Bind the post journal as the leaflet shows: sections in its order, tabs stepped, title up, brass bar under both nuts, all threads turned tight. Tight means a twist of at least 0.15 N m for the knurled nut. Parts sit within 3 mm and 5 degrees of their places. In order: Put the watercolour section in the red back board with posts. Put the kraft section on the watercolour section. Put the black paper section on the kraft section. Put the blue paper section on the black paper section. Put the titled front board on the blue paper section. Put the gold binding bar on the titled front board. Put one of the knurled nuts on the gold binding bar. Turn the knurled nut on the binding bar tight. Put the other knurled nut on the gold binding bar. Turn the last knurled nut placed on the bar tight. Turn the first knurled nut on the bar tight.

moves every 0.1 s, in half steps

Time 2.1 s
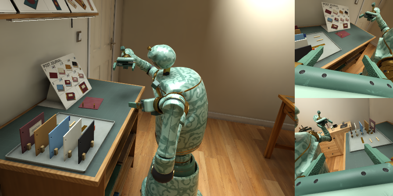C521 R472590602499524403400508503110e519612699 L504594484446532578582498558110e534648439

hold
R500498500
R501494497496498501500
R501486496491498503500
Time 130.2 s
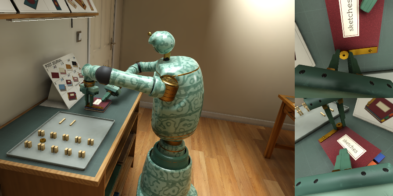C521 R441646597449555434421499561000e493608701 L424647575500600500584500445023e458576513

L502504499498604501500
L502504499500606500500
L502504499500606500500
L502504499501606502500
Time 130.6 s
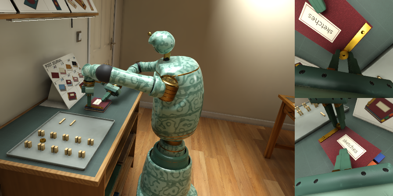C521 R441646597449555434421499561000e493608701 L424647575500600500520500402023e459574514

L501504497500604500500
L501504497500596500500
L501504497500560500500
L501504497500522500500
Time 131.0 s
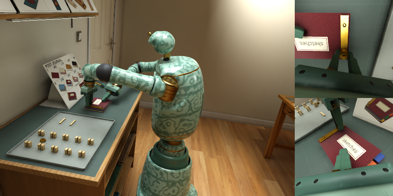C521 R441646598449555434421499561000e493608701 L424647575499600500465500406023e459573514

hold
hold
L501500497
L501498497
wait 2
L501496497499498498514
L501492497499492498500
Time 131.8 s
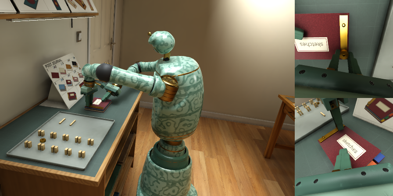C521 R441646597449555434421499561000e493608701 L424647575500600500464500407024e459573514

L500492500500456500500
L498498501500418500500
L498502501499400498500
L500502500499396498500
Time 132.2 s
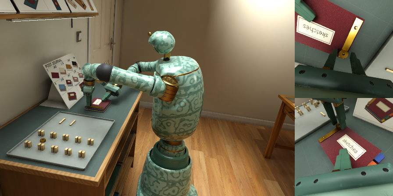C521 R441646597449555434421499561000e493608701 L424646574500600500515500401037e459573514

L500500500499396498500
L500500500500396500500
L500500500500398500500
L500500500500398500500
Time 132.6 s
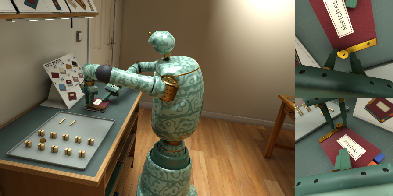C521 R441646597449555434421499561000e493608701 L424646574500600500580500440037e459574513

L498500501499396498500
L500502500499396498500
L500502500500396500500
L500500500500398500500
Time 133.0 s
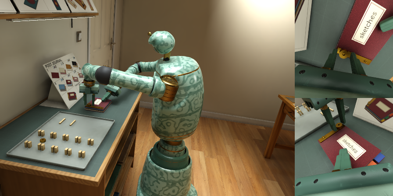C521 R441646597449555434421499561000e493608701 L424646575500600500599500515037e458576513

L498500501499398498500
L498500501499396498500
L500500500500396500500
L500500500500398500500
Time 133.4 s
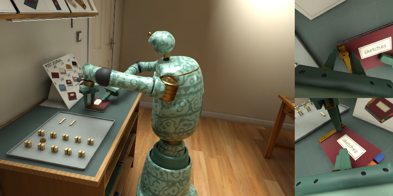C521 R441646597449555434421499561000e493608701 L424646575500600500559500581037e458578512

L498500501499396498500
L498500501499396498500
L500500500497398499500
L499500498498398501500
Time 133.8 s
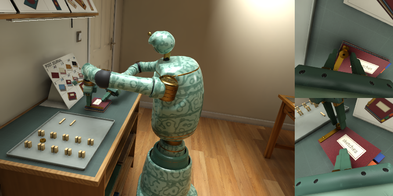C521 R441646597449555434421499561000e493608701 L424646575500600500485500599037e458580512

L500500500500396500500
L500502500499396498500e499522496
L498502501499396498500
L498500501500396500500
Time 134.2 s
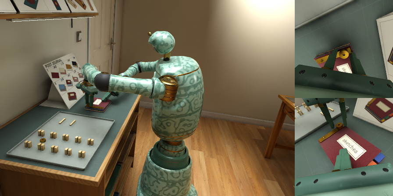C521 R441646597449555434421499561000e493608701 L424646574500600500426500567037e458584511

L500500500500396500500
L500500500499398498500
L499502498499398498500
L498500501500404500500
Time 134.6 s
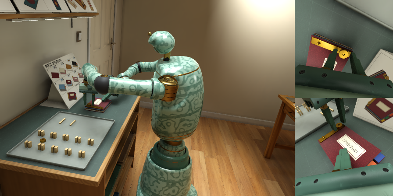C521 R441646597449555434421499561000e493608701 L424646574500600500401500485037e458587511

L498500501500440500500
hold
L500500500500498500500
hold
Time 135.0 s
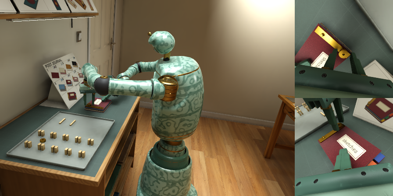C521 R441646597449555434421499561000e493608701 L424646575500600500409500460037e458589511

hold
L498502501500544500463
L498502501500588500500
L500500500500602500500
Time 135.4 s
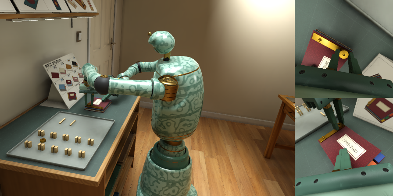C521 R441646597449555434421499561000e493608701 L424646575500600500400500491024e458587511

L500500500500604500500
L500500500500606500500
L500500500501606502500
L500500500501604502500
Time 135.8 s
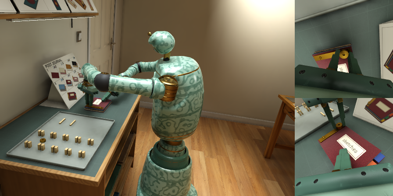C521 R441646597449555434421499561000e493608701 L424646575500600500424500565024e458583511

L500500500501604502500
L500500500501604502500
L500500500500604500500
L500500500500604500500
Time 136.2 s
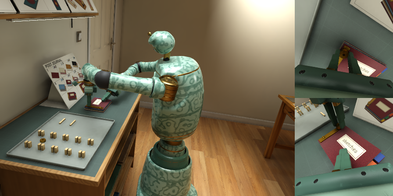C521 R441646597449555434421499561000e493608701 L424646575500600500492500600024e458580512

L500500500500604500500
L500500500500604500500
L500500500502604499500
L500500500503604501500
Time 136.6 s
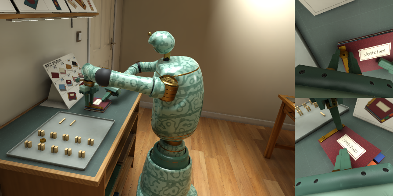C521 R441646597449555434421499561000e493608701 L424646575500600500565500576024e458578513

L500500500501606502500
L500500500500606500500
L500500500500604500500
L500500500500604500500
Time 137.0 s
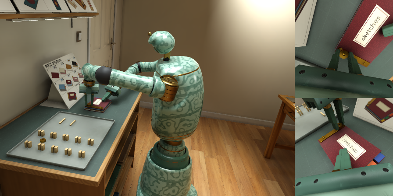C521 R441646597449555434421499561000e493608701 L424646575500600500600500506024e458576513

L500500500500604500500
L500500500501604502500
L500502500501606502500
L500500500500604500500
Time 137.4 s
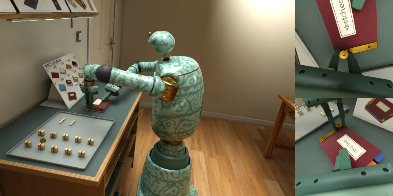C521 R441646597449555434421499561000e493608701 L424646575500600500574500433023e459574514

L500500500500604500500
L500502500500604500500
L500502500500604500500
L500502500500604500500
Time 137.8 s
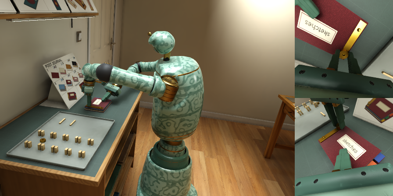C521 R441646597449555434421499561000e493608701 L424646575500600500505500400023e459573514

L500502500500598500500
L500502500500562500500
hold
hold
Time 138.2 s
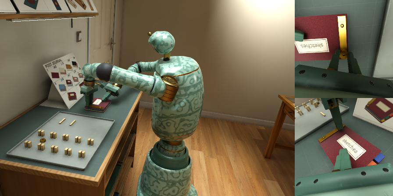C521 R441646597449555434421499561000e493608701 L424646574500600500459499409023e459572515

hold
L500502500500500500514
L500502500500492500500
L500502500500456500500
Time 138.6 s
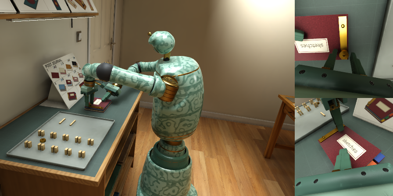C521 R441646597449555434421499561000e493608701 L424646575500600499465499406037e459572515

L500500500500418500500
L498500501500398500500
L498500501500396500500
L499500498500396500500
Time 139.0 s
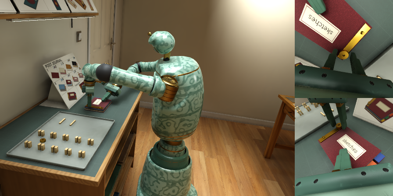C521 R441646597449555434421499561000e493608701 L424646575500600499538500408037e459573514

L499500498500396500500
L500500500501396497500
L499500503501398497500
L498500501500398500500
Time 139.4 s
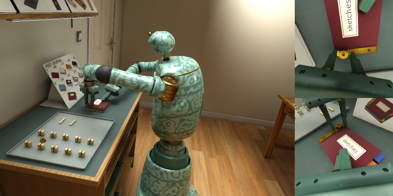C521 R441646597449555434421499561000e493608701 L424646575500600500588500453037e458575513

L500502500498396501500
L500502500500396500500
L500500500500398500500
L499500498499396498500
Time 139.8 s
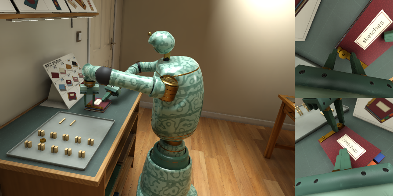C521 R441646597449555434421499561000e493608701 L424646574500600500593500538037e458576513

L500500500499396498500
L498500501500396500500
L498500501500396500500
L500500500499396498500
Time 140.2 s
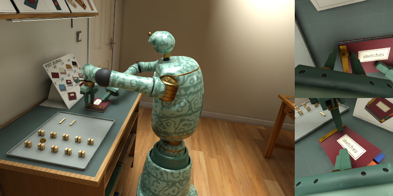C521 R441646597449555434421499561000e493608701 L424646575500600500538500592037e458578512

L498500501499398498500
L498502501500398500500
L500500500500396500500
L500500500499396498500e499520496
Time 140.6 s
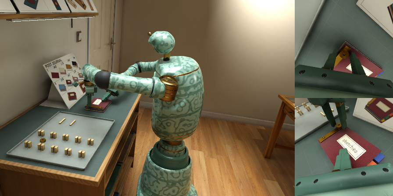C521 R441646597449555434421499561000e493608701 L424646575500600501462499592037e458581511

L500500500499396498500
L499502498499396498500
L499500498497398499500
L498500501499398498500
